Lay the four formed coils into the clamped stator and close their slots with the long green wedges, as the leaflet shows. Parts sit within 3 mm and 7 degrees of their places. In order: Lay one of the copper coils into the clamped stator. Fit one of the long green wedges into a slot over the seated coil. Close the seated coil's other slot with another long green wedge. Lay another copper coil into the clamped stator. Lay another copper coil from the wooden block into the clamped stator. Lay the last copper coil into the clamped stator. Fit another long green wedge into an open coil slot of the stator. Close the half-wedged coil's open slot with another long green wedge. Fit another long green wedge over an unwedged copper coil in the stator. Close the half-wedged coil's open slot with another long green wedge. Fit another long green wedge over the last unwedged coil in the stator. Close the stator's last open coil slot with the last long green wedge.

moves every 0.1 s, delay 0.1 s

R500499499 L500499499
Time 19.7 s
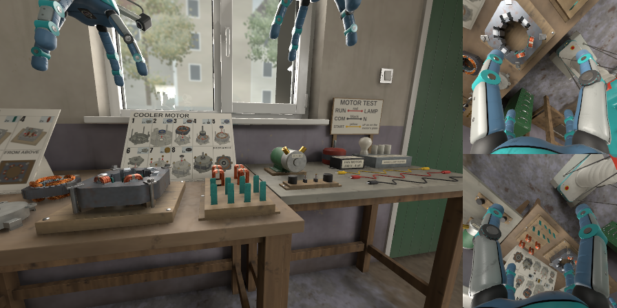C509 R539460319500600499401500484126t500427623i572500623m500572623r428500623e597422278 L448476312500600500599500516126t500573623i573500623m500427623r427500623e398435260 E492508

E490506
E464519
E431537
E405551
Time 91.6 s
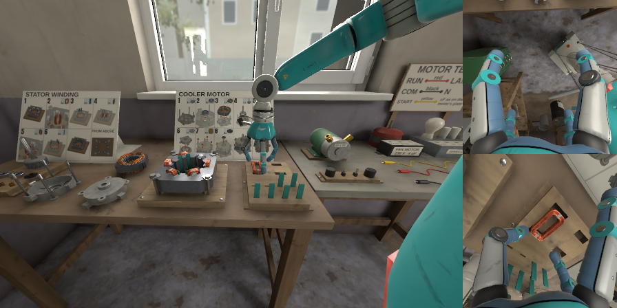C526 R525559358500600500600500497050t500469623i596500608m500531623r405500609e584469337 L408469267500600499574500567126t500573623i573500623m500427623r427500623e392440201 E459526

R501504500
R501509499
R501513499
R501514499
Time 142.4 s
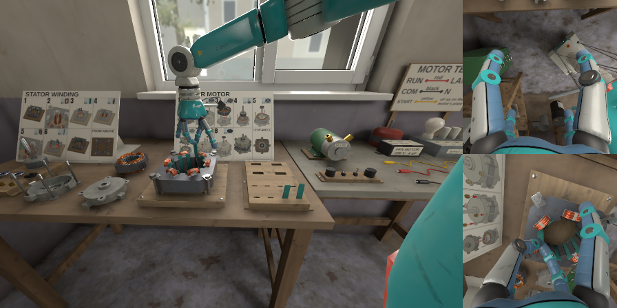C526 R474545359500600501448501415000t500496622i576500622m500506622r421500621e540469338 L408469267500600499574500567126t500573623i573500623m500427623r427500623e392440201 E459526

R501503499
R501508499
R501512500
R501513500
R501511499
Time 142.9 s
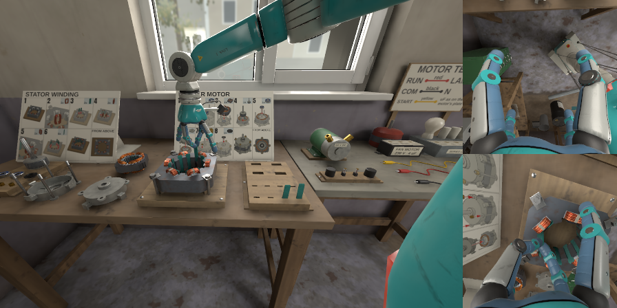C526 R474548359500600501448501415000t500497622i576500622m500506622r421500621e539471338 L408469267500600499574500567126t500573623i573500623m500427623r427500623e392440201 E459526

R500509499
R500505499
hold
hold
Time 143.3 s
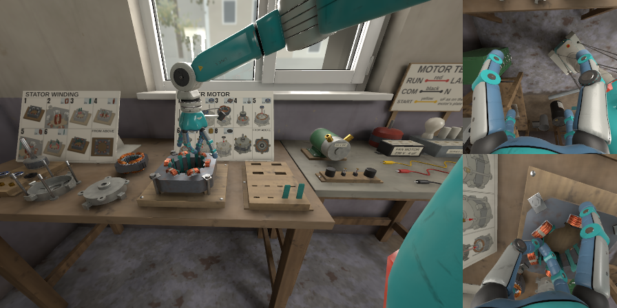C526 R474553359500600501448501415000t500497622i576500622m500506622r421500621e538474338 L408469267500600499574500567126t500573623i573500623m500427623r427500623e392440201 E459526

R501499499t500513491m500480487
Rt500501500m500499500
R501497500t500499500m500501500
R501494500t500497500m500502500
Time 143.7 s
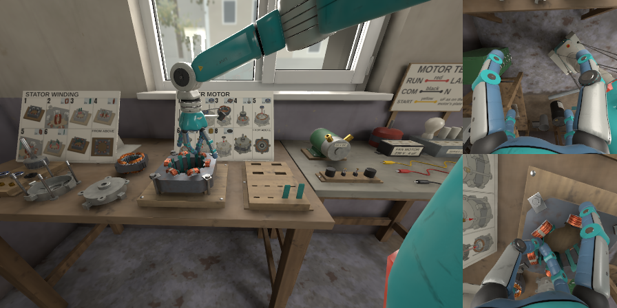C526 R474552359500600501448501415000t500495623i576500622m500508624r421500621e539474338 L408469267500600499574500567126t500573623i573500623m500427623r427500623e392440201 E459526

R501489499t500497499m500503499
R503484498t500491499i506500497m500507499r495500497
R513481492500497500500t500488500i512500493m500511500r490500494
R526480486500494500500i514500491m500509501r490500493
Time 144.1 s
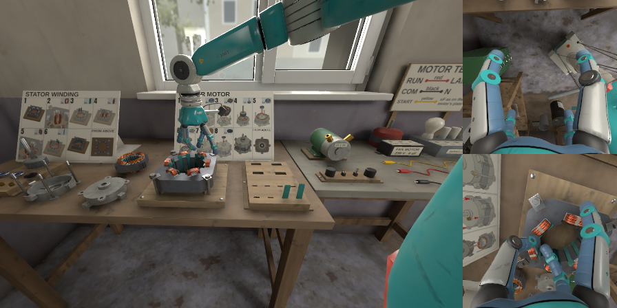C526 R475548359500600501448501414010t500489622i579500620m500512622r419500619e540471338 L408469267500600499574500567126t500573623i573500623m500427623r427500623e393440201 E459526

R541487478500491500500i511500493r491500494
R551496472499489500500i509500493m500502500
R555501470499488500500i506500495r495500496
R556501469499487500500i503500497e551488496
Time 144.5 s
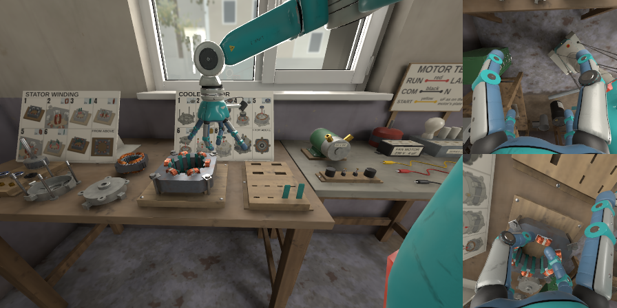C526 R494544349500600501461501408024t500481623i593500611m500519623r410500614e558464340 L408469267500600499574500567126t500573623i573500623m500427623r427500623e392440201 E459526

R556501468499487499500i502500498r497500497e550486492
R555500469499487500500i504500496r497500497
R555501469499488500500r497500497
R555502470499488499500r494500494
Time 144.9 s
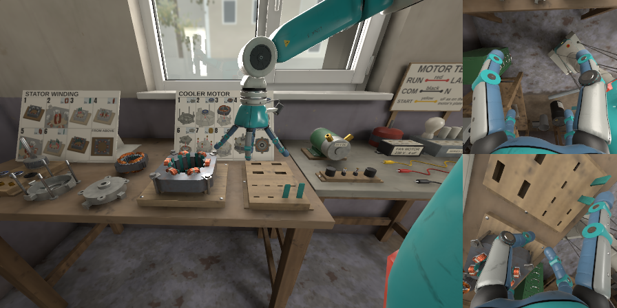C526 R518545336499600501480501402025t500481623i592500612m500519623r409500613e581459337 L408468267500600499574500567126t500573623i573500623m500427623r427500623e393440201 E459526

R549508473499488499500
R540514477499490500500
R524517486500494500500r497500497
R510515494500497500500r497500497
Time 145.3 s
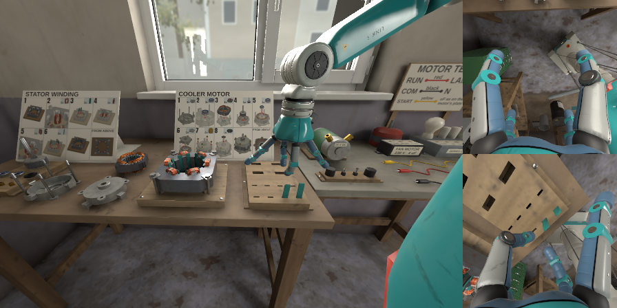C526 R538551326499600500496500400025t500481623i592500612m500519623r407500611e600458329 L408468267500600499574500567126t500573623i573500623m500427623r427500623e392440201 E459526

R503509498
hold
hold
hold
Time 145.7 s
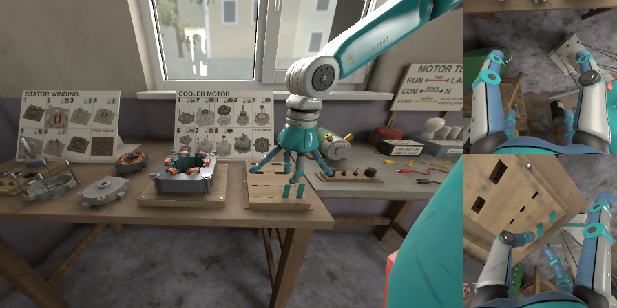C526 R539553325499600500497500400025t500481623i592500612m500519623r407500612e600459330 L408468267500600499574500567126t500573623i573500623m500427623r427500623e392440201 E459526

hold
hold
R500499500
R499499500
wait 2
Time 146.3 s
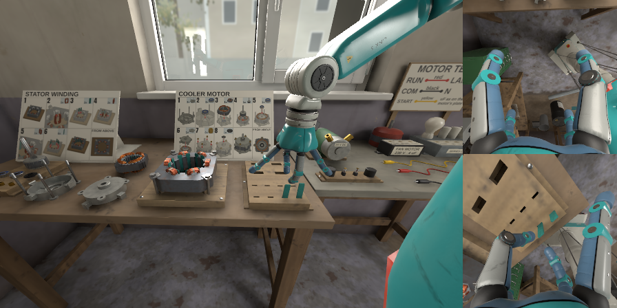C526 R539553325499600500497500400025t500481623i592500612m500519623r407500612e599459330 L408468267500600499574500567126t500573623i573500623m500427623r427500623e392440201 E459526

hold
R502506499500499499500t500504500m500496500
R502513498
R502514498t500504500m500495500e493505505
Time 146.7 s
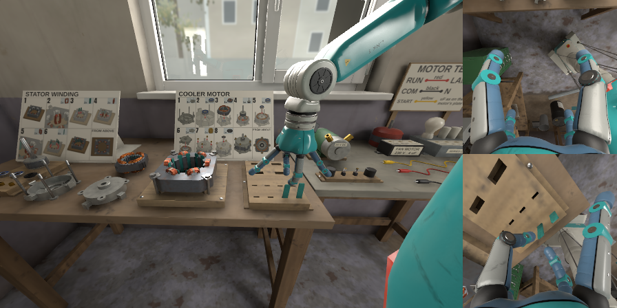C526 R539556325500600500498500400020t500484623i592500612m500517623r407500612e598461331 L408468267500600499574500567126t500573623i573500623m500427623r427500623e392440201 E459526

R501511498t500504500m500495500
R501507499t500504500m500495500
R501504499t500504500m500495500
Rt500504500m500495500
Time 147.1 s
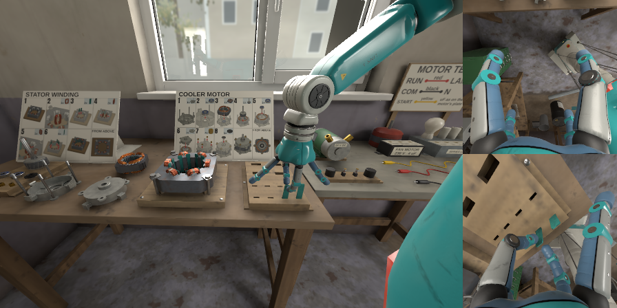C526 R539561325500600500498500400011t500488623i592500612m500512623r407500612e596463332 L408469267500600499574500567126t500573623i573500623m500427623r427500623e392440201 E459526

Rt500504500m500495500
Rt500504500m500495500
Rt500504500m500494500
R500498500t500504500
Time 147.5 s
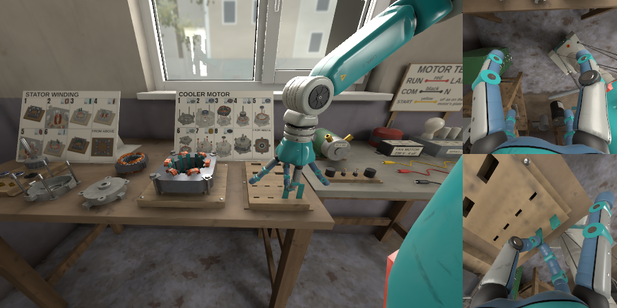C526 R539561325500600500498500400002t500492623i592500612m500507624r407500612e596463332 L408469267500600499574500567126t500573623i573500623m500427623r427500623e392440201 E459526

R500496500t500504497m500492495
R501489500t500514490i502500499m500478483r499500499
R500479499501499500500t500523481i499500501m500467469r501500501
R499464500501493500500t500524480i496500503m500467467r504500503
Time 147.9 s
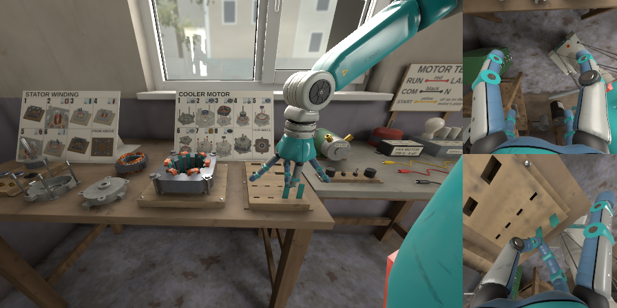C526 R539558325500600500498500400000t500494622i593500612m500505623r408500612e597462331 L408469267500600499574500567126t500573623i573500623m500427623r427500623e392440201 E459526

R497452501500485500500i494500504m500467468r504500503
R485452504500475500500t500523482i494500504r505500503
R471460509500468500500i494500504r505500503
R458476514500465500500i494500504r505500503e466493516
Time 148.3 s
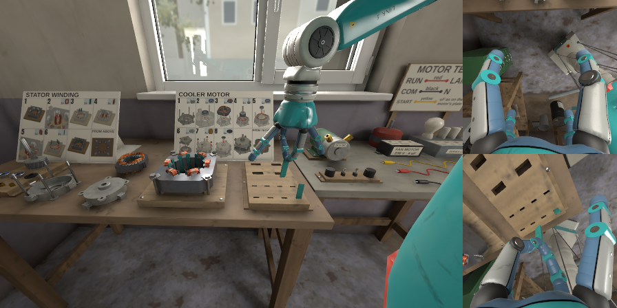C526 R534539326500600501526501403000t500495621i587500616m500504622r413500616e601455328 L408469267500600499574500567126t500573623i573500623m500427623r427500623e392440201 E459526

R449490517500464500500i494500503r506500503e452501522
R445497518500464500500i495500503r506500503e447504521
R444499517500464500500i496500502r506500503e445506517
R444499518500463500500i496500502r506500503
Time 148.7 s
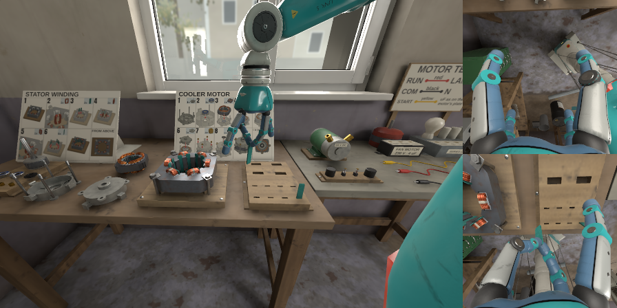C526 R512535333500600500572500431000t500495621i580500620m500504622r420500620e582454336 L408469267500600499574500567126t500573623i573500623m500427623r427500623e392440201 E459526

R445499518500464500500
R447501517501465501500
R452504515501467501500i498500501
R468508510501475500500
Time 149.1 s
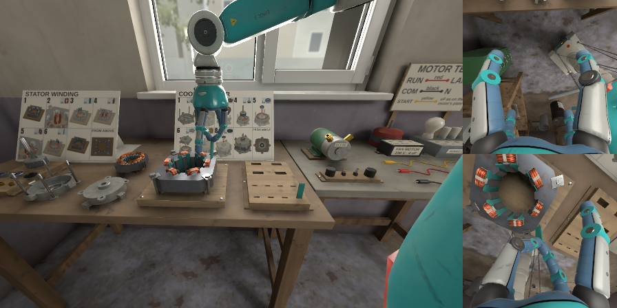C526 R488535341500600500597500478000t500495621i577500621m500504622r425500622e559458340 L408469267500600499574500567126t500573623i573500623m500427623r427500623e393440201 E459526

R484511505501484500500
R496507502
R500502500500498501500
hold
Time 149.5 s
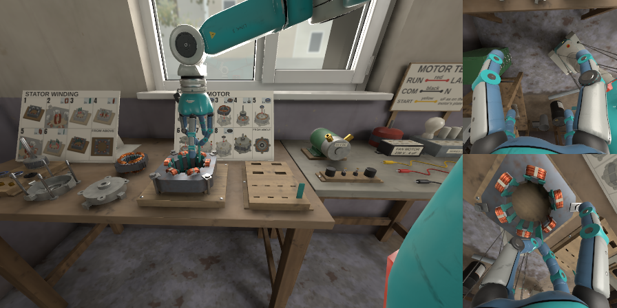C526 R481539343500600500600500498000t500495621i576500622m500504622r425500622e550463339 L408469267500600499574500567126t500573623i573500623m500427623r427500623e392440201 E459526

R501498500
hold
R503501500500500497500
R504505500500500494500
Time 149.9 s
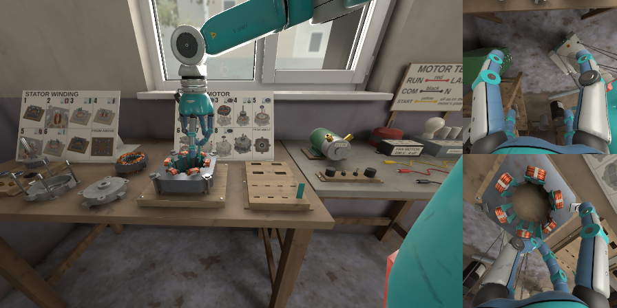C526 R481539343500600500600500498000t500495621i576500622m500504622r425500622e550463340 L408469267500600499574500567126t500573623i573500623m500427623r427500623e392440201 E459526

R504506499500500495500
R503506499500500497500
R503505500
R502504500
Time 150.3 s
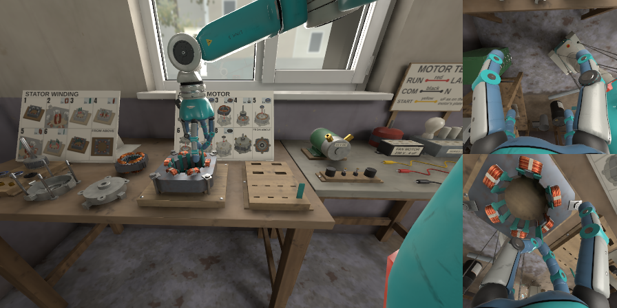C526 R483542343507600500600493498000t500495621i576500622m500504622r425500622e547464339 L408469267500600499574500567126t500573623i573500623m500427623r427500623e392440201 E459526

R501503499
R500502499
hold
hold
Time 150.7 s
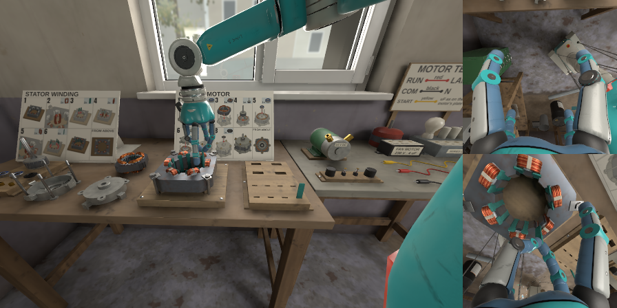C526 R483544344507600500600493498000t500495621i576500622m500504622r425500622e547465339 L408469267500600499574500567126t500573623i573500623m500427623r427500623e392440201 E459526

R501499499
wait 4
R501498499
hold
hold
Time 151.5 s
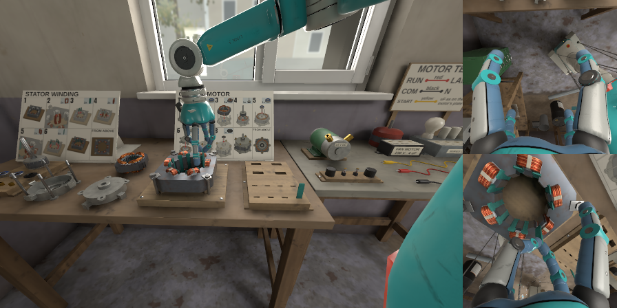C526 R483544343507600500600493498000t500495621i576500622m500504622r425500622e547465339 L408469267500600499574500567126t500573623i573500623m500427623r427500623e392440201 E459526

R501503499
R501508499
R501512499
R501513499
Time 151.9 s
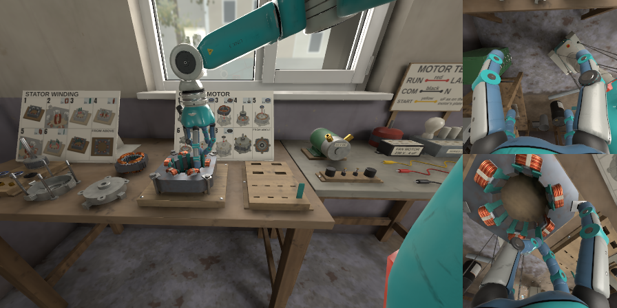C526 R483547343507600500600493498000t500495621i576500622m500504622r425500622e547466339 L408469267500600499574500567126t500573623i573500623m500427623r427500623e392440201 E459526

R501513499
R501510499
R501505499
hold
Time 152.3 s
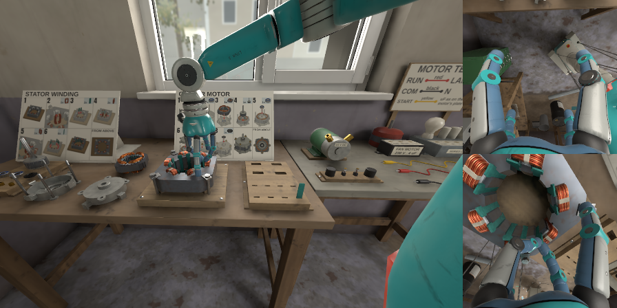C526 R483552343507600500600493498000t500495621i576500622m500504622r425500622e546470339 L408469267500600499574500567126t500573623i573500623m500427623r427500623e393440201 E459526

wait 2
R501499499t500512492m500481486
Rt500501500m500499500
R501497500t500499500m500501500
R501493500t500498500m500503500
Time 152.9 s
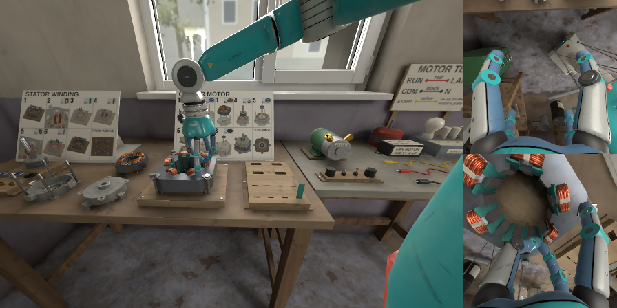C526 R483552343507600500600493498000t500494622i576500622m500505623r425500622e546470339 L408469267500600499574500567126t500573623i573500623m500427623r427500623e393440201 E459526

R501487500t500497499m500503499
R504483498500502500500t500492499i506500497m500510499r494500497
R517481494500512500500t500489500i512500493m500512500r488500494
R532482490501522501500t500492501i513500493m500510501r486500492e532480502
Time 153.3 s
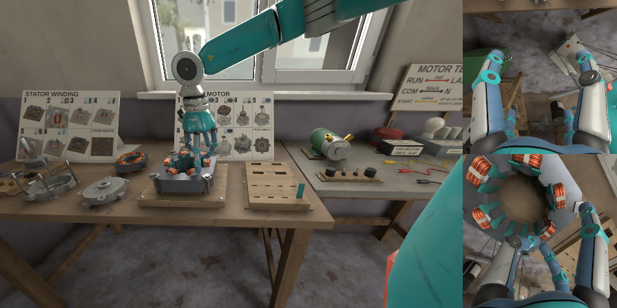C526 R484548343507600500600493497006t500489622i577500622m500509622r424500622e547468339 L408469267500600499574500567126t500573623i573500623m500427623r427500623e393440201 E459526

R545489487501529501500i511500493r487500491
R551497485501533501500i510500493r490500492
R553501484501535501500i507500494
R552501484501536501500
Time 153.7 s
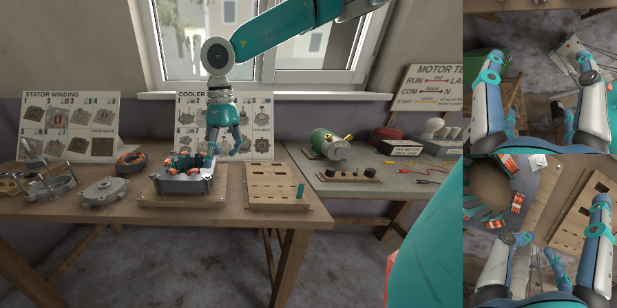C526 R501544338505600499590495457024t500481623i591500613m500518623r409500612e565461340 L408469267500600499574500567126t500573623i573500623m500427623r427500623e392440201 E459526

R553501484501536501500i503500497r497500498
R553501484501536501500
R553500484501536501500
R552501484501535501500
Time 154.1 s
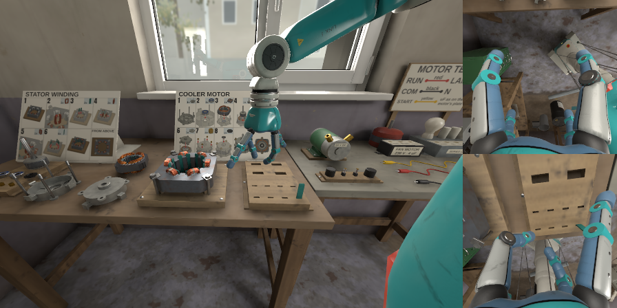C526 R524545332503600499555498417024t500481623i593500612m500519623r404500608e587458335 L408469267500600499574500567126t500573623i573500623m500427623r427500623e392440201 E459526

R549507485501534501500
R543513487501531501500
R528516492501522500500
R512515496500511500500
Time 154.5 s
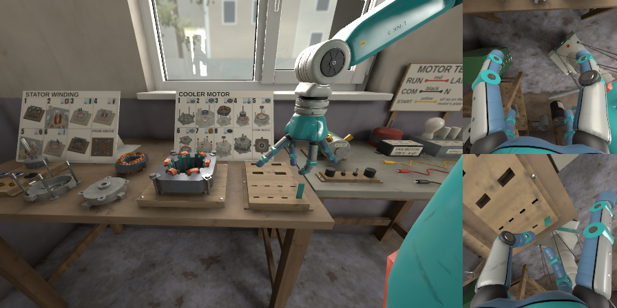C526 R545549326500600500507500400024t500481623i593500611m500519623r404500608e606456324 L408469267500600499574500567126t500573623i573500623m500427623r427500623e392440201 E459526

R503509499500504500500
hold
hold
R500499499
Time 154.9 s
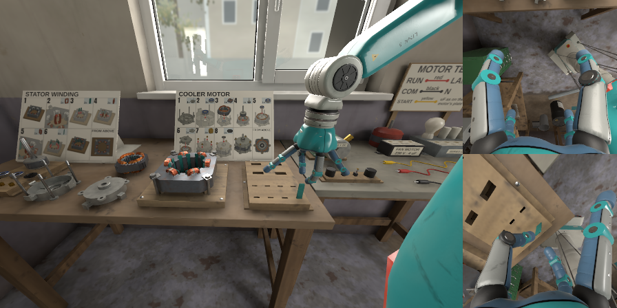C526 R549553325500600500497500400024t500481623i593500611m500519623r404500608e608457324 L408469267500600499574500567126t500573623i573500623m500427623r427500623e392440201 E459526

hold
R500500500t500504500m500496500
R501506502m500495500
R501513503t500505500
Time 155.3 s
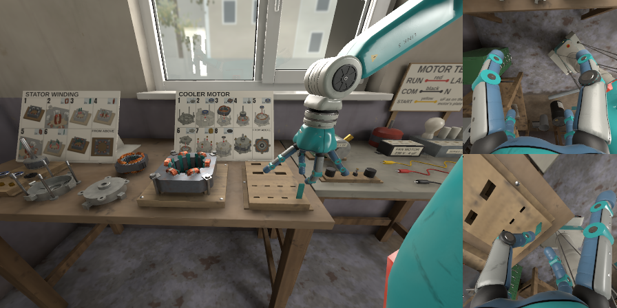C526 R548553325500600500497500400023t500482623i593500611m500518623r404500608e607457324 L408469267500600499574500567126t500573623i573500623m500427623r427500623e392440201 E459526

R500514503t500505500m500495500e492506507
R500512501t500505500m500495500e493504506
R500507500t500505500m500495500e495502504
R501503499t500505500m500495500
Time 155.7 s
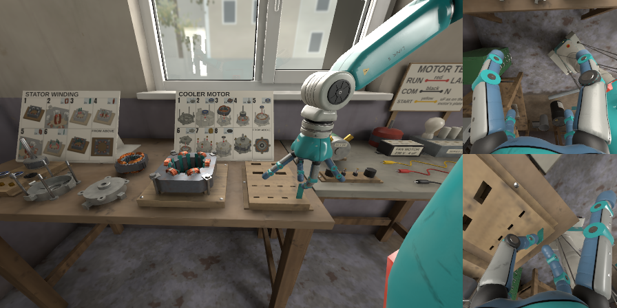C526 R548559326500600500497500400011t500488623i593500611m500513623r404500608e604459327 L408469267500600499574500567126t500573623i573500623m500427623r427500623e392440201 E459526

Rt500505500m500495500
Rt500505500m500494500
R500499500t500505500m500494500
Rt500509494i502500498m500485490r502500501
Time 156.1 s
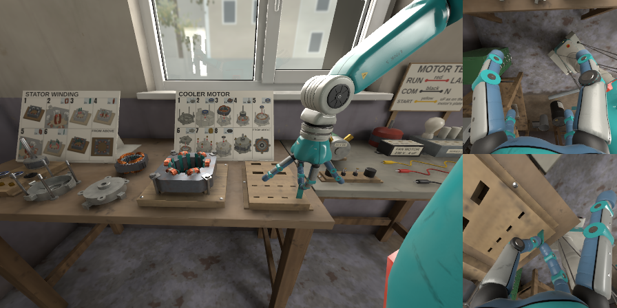C526 R549560326500600500497500400001t500494623i593500611m500508624r404500608e604460327 L408469267500600499574500567126t500573623i573500623m500427623r427500623e392440201 E459526

R500498500t500518486i499500500m500472477r504500503
R500496499t500524478i497500503m500465464r505500504
R500488499i496500503m500467468r505500504
R500479500500498500500t500525480i496500503m500467468r505500504
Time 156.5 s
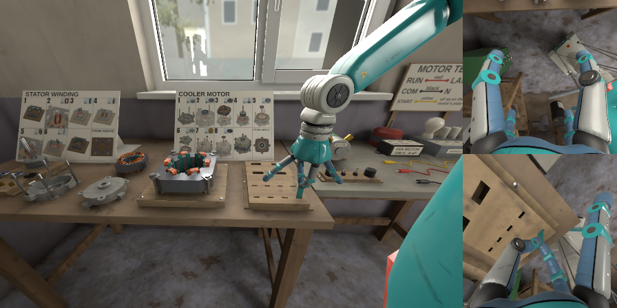C526 R548560326500600500497500400000t500495622i590500614m500505623r407500611e604460327 L408469267500600499574500567126t500573623i573500623m500427623r427500623e392440201 E459526

R500463501500492500500t500524481i496500503r505500504
R496450501500484500500i496500503r506500504
R481451506500474500500
R463462513500467500500r506500504
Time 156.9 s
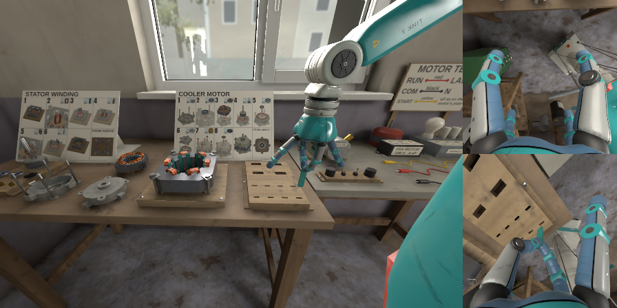C526 R548545326500600500510500400000t500495622i586500617m500505622r413500615e609454321 L408469267500600499574500567126t500573623i573500623m500427623r427500623e392440201 E459526

R448479520500464500500r506500503
R439492522500464500500r506500503e444502533
R436498523500464500500r505500503
R436499523500464500500r505500502
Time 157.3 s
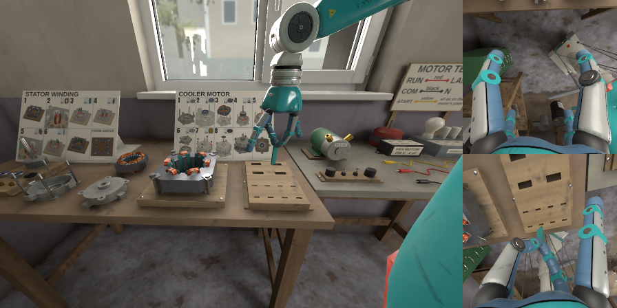C526 R527535334500600500558500419000t500495622i584500618m500505622r420500619e594453331 L408469267500600499574500567126t500573623i573500623m500427623r427500623e392440201 E459526

R436499523500464500500
R437499523501464500500
R440501521501466501500
R447504519501469501500
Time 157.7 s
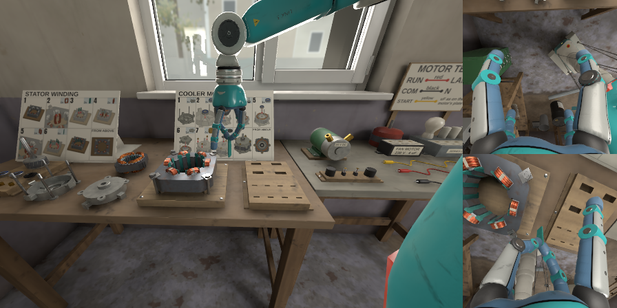C526 R498535344501600500592499461000t500495622i584500618m500505622r425500622e566457339 L408468267500600499574500567126t500573623i573500623m500427623r427500623e392440201 E459526

R465508513501476501500
R483511506501485500500
R495507502
R500501500500498501500
